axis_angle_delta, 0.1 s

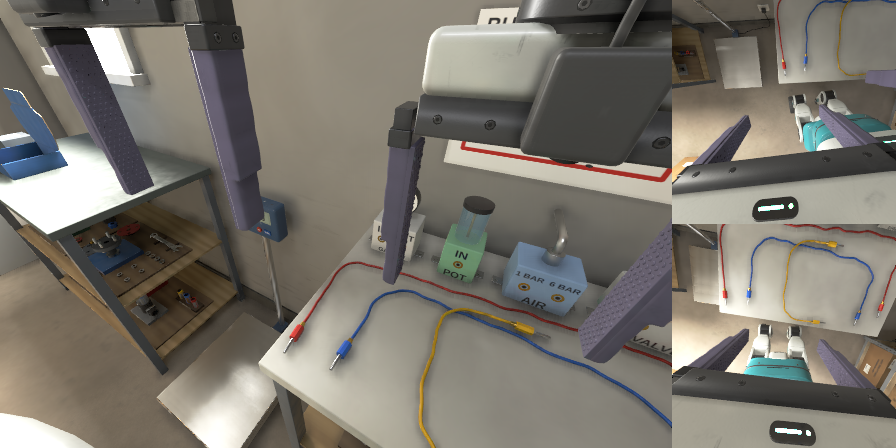R 317 -8 309, 0 -2 -100, -8 -100 2, 128. L 281 245 358, 0 0 -100, 0 -100 0, 128. Base. Head 25 35. Camera 150 37 470, 74 34 -57, 42 -91 0

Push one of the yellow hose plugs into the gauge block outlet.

right position: 3.3 -1.9 -2.3; rotation: -0.19 -0.04 -0.98 10.7; gripper: 8.8
left position: 0.0 0.0 0.0
base: 0.0 0.0 0.0
